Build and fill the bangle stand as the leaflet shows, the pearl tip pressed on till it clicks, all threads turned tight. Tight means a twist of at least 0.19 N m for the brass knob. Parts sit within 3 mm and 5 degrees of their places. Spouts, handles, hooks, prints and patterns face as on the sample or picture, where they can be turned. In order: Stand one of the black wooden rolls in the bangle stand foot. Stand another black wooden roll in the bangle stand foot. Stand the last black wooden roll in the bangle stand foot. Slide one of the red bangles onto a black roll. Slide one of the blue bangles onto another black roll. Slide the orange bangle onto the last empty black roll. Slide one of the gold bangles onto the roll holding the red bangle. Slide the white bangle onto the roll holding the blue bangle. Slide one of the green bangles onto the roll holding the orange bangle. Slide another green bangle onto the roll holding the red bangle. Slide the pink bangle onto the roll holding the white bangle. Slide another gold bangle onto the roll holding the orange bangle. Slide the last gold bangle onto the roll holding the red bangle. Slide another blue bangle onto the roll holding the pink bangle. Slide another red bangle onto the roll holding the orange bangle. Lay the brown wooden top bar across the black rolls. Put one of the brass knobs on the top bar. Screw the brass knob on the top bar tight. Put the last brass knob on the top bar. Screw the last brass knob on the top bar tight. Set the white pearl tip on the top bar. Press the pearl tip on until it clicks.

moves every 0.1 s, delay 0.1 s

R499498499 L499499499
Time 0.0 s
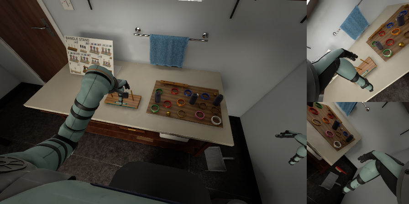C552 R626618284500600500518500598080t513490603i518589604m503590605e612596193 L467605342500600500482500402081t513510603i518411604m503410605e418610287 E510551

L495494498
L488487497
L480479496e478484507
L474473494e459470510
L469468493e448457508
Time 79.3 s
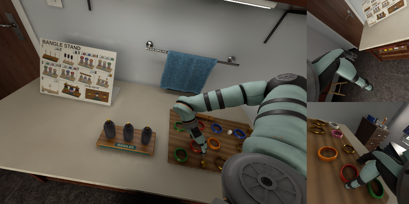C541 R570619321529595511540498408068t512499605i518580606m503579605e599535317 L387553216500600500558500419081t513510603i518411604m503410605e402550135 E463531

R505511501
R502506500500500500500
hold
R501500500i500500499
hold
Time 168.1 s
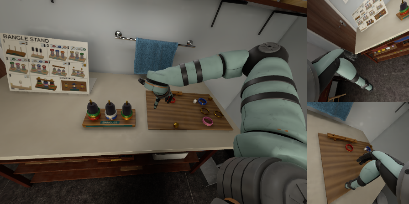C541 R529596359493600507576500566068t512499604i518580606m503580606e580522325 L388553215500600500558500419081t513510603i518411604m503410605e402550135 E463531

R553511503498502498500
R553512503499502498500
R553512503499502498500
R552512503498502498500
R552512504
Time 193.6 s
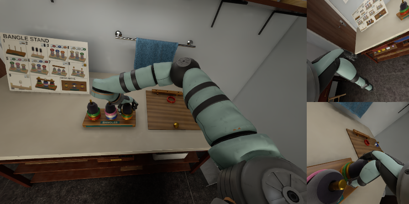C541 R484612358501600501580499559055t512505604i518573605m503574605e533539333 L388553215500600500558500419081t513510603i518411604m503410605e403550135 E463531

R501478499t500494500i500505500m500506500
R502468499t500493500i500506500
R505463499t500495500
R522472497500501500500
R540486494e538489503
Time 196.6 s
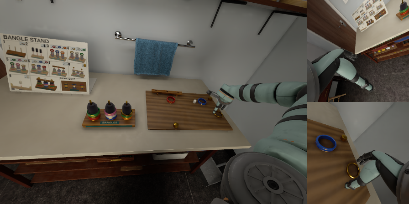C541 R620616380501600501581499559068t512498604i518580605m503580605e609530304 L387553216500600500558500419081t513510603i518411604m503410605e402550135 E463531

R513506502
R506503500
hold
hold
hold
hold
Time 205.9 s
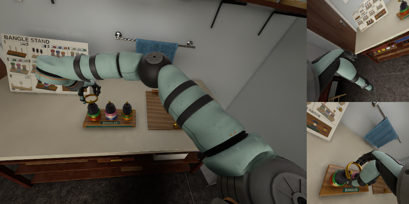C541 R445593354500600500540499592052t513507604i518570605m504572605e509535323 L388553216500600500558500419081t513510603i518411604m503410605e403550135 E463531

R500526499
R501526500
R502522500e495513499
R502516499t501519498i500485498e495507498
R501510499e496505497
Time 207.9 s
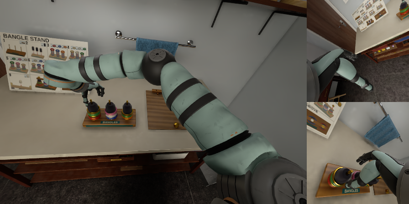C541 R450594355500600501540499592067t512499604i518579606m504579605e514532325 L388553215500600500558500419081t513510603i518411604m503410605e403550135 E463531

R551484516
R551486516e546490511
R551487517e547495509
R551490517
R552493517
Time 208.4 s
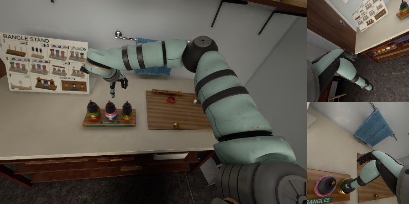C541 R477586364500600501540499592068t513499604i517580606m504580605e540524331 L388553215500600500558500419081t513510603i518411604m503410605e403550135 E463531

R552495517
R552498517
R551502517
R551504517
R551506517
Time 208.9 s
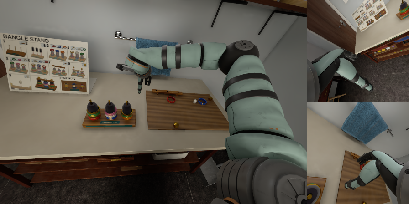C541 R505585374500600500540500592068t513499604i517580606m504580605e566523330 L388553215500600500558500419081t513510603i518411604m503410605e402550135 E463531

R551508516
R550510516
R549512516
R549513516
R549513516
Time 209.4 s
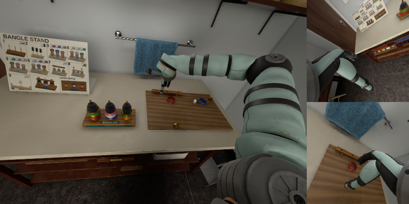C541 R532590383500600500540500592068t513499604i517580606m504580605e586527324 L387553215500600500558500419081t513510603i518411604m503410605e402550135 E463531

R549513516
R549514515
R549514515
R549513516
R548513516
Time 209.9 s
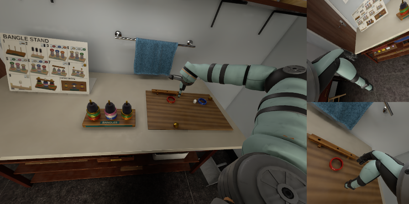C541 R560599392500600500540500592068t513499604i517580606m504580605e597530317 L387553216500600500558500419081t513510603i518411604m503410605e402550135 E463531

R549514516
R549514515
R548514515
R546515515
R543515514
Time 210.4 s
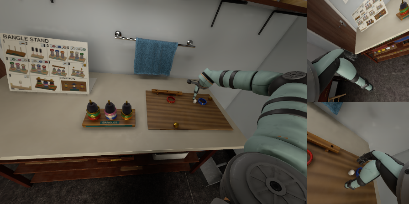C541 R587608401500600500540500592068t513499604i517580606m504580605e600533315 L387553216500600500558500419081t513510603i518411604m503410605e402550135 E463531

R537513512e491510510
R529512509
R520510506
R513508503500501500500
R506504501
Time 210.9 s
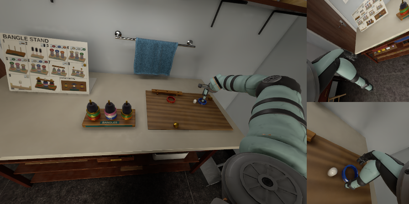C541 R605616407500600500540500592068t513499604i517580606m504580605e596538319 L387553216500600500558500419081t513510603i518411604m503410605e402550135 E463531

hold
hold
hold
hold
hold
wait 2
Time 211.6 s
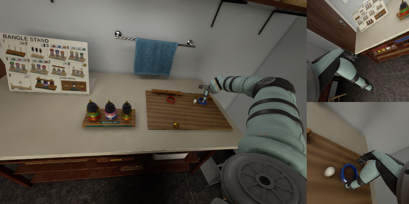C541 R607617408500600500541500591068t513499604i517580606m504580605e596540320 L387553216500600500558500419081t513510603i518411604m503410605e402550135 E463531

hold
R498498498
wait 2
R500498499
hold
R500499499
R501505499
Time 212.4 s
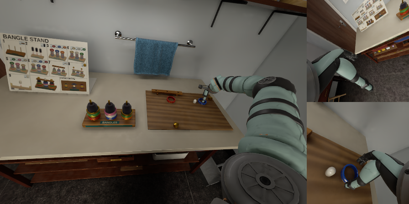C541 R606617408500600500541500591068t513499604i517580606m504580605e596539320 L387553216500600500558500419081t513510603i518411604m503410605e402550135 E463531

R502512498
R501513499
R500511499
R500505499
R501500499
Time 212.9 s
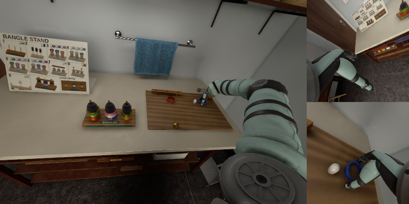C541 R606624407500600500541500591068t513499604i517580606m504580605e594543322 L387553216500600500558500419081t513510603i518411604m503410605e402550135 E463531

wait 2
Rt500504500i500498500m500497500
Rt500506500i500493500m500495500
Ri500491500
Rt500506500i500496500m500495500
Rt500505500i500496500m500495500
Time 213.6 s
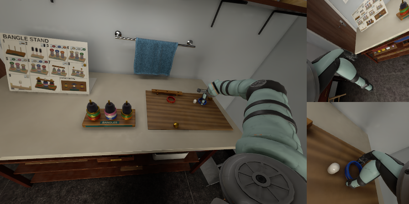C541 R607624408500600500541500591058t513504604i517573606m504575605e594543322 L387553216500600500558500419081t513510603i518411604m503410605e402550135 E463531

Rt500503500i500499500m500499500
Rt500510500i500493500m500498500
Rt500517499i500489499m500496499
Rt501519498i500487499m500495499
Rt501520498i500485499m500493499
hold
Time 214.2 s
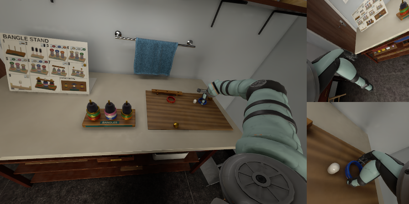C541 R607624408500600500541500591052t513507604i518572605m504572605e594543322 L387553216500600500558500419081t513510603i518411604m503410605e402550135 E463531

hold
R500490499
R498481498
R492473496
R485469493
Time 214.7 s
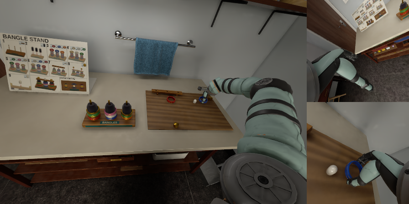C541 R606619407500600500541500591052t512507605i518571606m504572605e595541321 L387553215500600500558500419081t513510603i518411604m503410605e402550134 E463531

R474467489
R464468485
R458473483t502519498i499487499
R454479482
R451484481
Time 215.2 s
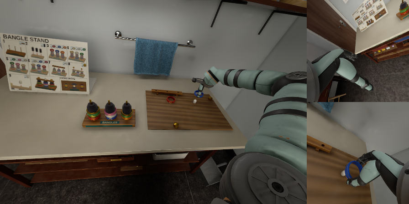C541 R588603401500600501541499591052t513507605i518571606m504572605e601532314 L387553216500600500558500419081t513510603i518411604m503410605e402550135 E463531

R450487481
R450489480
R450490480
R450492480e485497512
R450492480e481495514
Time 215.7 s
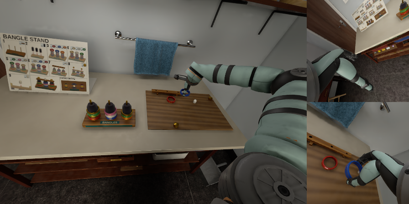C541 R561597391500600501541499591052t513507605i518571606m504572605e599530315 L387553216500600500558500419081t513510603i518411604m503410605e402550135 E463531

R450492481
R450492481
R451492480
R451493480
R451493481
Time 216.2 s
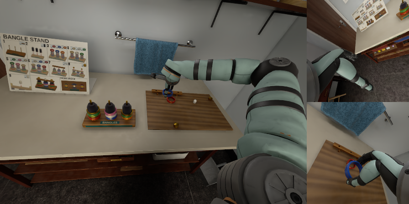C541 R533594380500600500541500591052t513507605i518571606m504572605e588528323 L387553216500600500558500419081t513510603i518411604m503410605e402550135 E463531

R451492481
R451492481
R450492481
R451492480
R451493480
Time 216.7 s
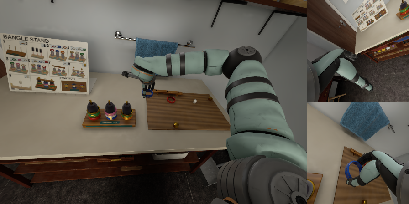C541 R505590370500600500541500591052t513507605i518571606m504572605e568526331 L387553216500600500558500419081t513510603i518411604m503410605e402550135 E463531

R451494481
R452494481
R453495481
R455497482t503519498i498487499
R462499485
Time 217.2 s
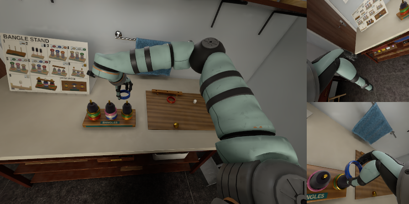C541 R477588360500600500541500591052t513507605i518571606m504572605e543525332 L388553215500600500558500419081t513510603i518411604m503410605e403550135 E463531

R470502488
R480505492
R489506495t500520498i500486499
R496503497
hold
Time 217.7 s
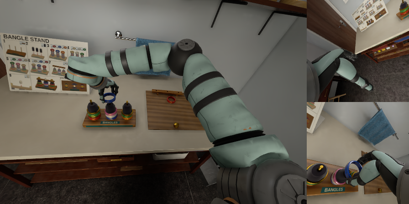C541 R464591355500600500541500591052t515507605i517571605m503571605e528527329 L388553215500600500558500419081t513510603i518411604m503410605e403550135 E463531

hold
hold
R501499500t499520498m501495500
hold
hold
hold
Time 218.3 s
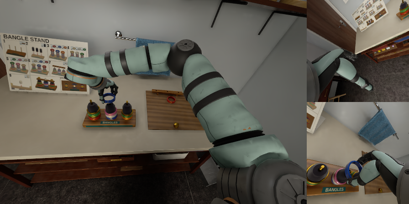C541 R464591355500600500541500591052t513507605i517571606m504572605e527527329 L388553215500600500558500419081t513510603i518411604m503410605e403550135 E463531

hold
R502498500
R503498501
hold
hold
hold
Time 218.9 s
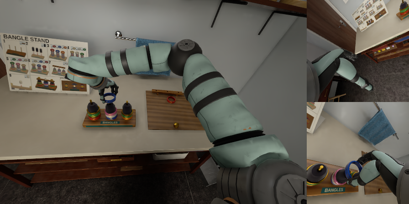C541 R464591355500600500541500591052t513507605i517571606m504572605e528527329 L388553215500600500558500419081t513510603i518411604m503410605e403550135 E463531

R502506500
R502514500
R502521500
R502524500
R501523500
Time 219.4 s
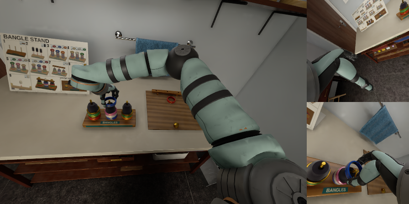C541 R465598356500600500541500591052t513507605i517571606m504572605e527531330 L388553215500600500558500419081t513510603i518411604m503410605e403550135 E463531

R501521500
R502516500
R502510500
hold
R501500500
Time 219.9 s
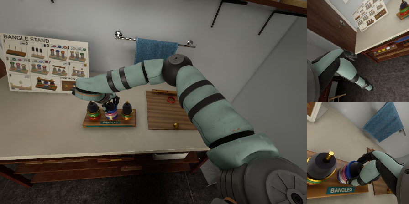C541 R465608356500600500541500591052t513507605i517571606m504572605e526537331 L388553215500600500558500419081t513510603i518411604m503410605e403550135 E463531

hold
hold
R502498500500499500500t501516498i500489499m500495499
R502499500t500505500i500496500m500498500
Rt500499500i500501500m500501500
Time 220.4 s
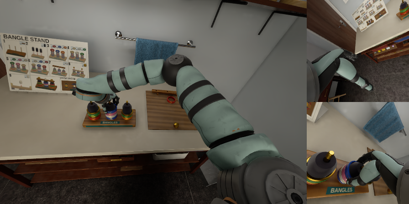C541 R465608356500600500540500592052t513507605i517571606m504572605e526537331 L388553215500600500558500419081t513510603i518411604m503410605e403550135 E463531

R501497499t500499500i500502500m500502500
R501488499t500499500i500502500m500503500
R502478500t500498500i500502500m500503500
R507469502t500494500i500505500m500506500
R513465506t500494500i500506500
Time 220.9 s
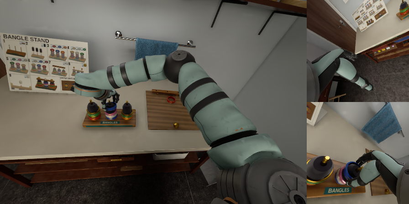C541 R465602356500600500540500592058t513504605i518574606m504575605e527534331 L388553215500600500558500419081t513510603i518411604m503410605e403550135 E463531

R526469514
R539475521t500498500
R545479525
R546482526
R546488525e540499501
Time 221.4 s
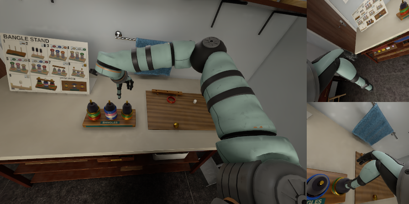C541 R483587366500600500540500592068t513498605i518580606m504579605e543524332 L388553215500600500558500419081t513510603i518411604m503410605e402550135 E463531

R547495525
R547502526
R547508525
R546514525
R544518524
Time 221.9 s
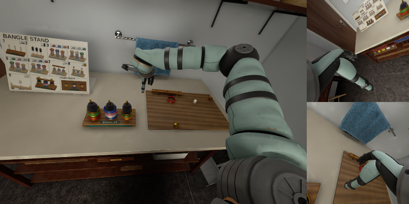C541 R508588380500600500540500592068t513498605i518580606m504579605e565525331 L388553215500600500558500419081t513510603i518411604m503410605e402550135 E463531

R543522523
R542524523
R541525522
R540526521
R539527521
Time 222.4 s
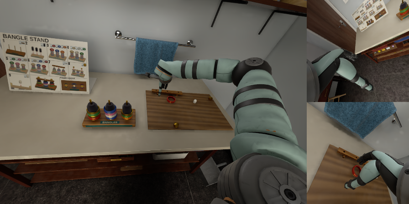C541 R531602393500600500540500592068t513498605i518580606m504579605e578532329 L388552215500600500558500419081t513510603i518411604m503410605e402550135 E463531

R536526520
R531522516
R525518513
R517514509
R511509505
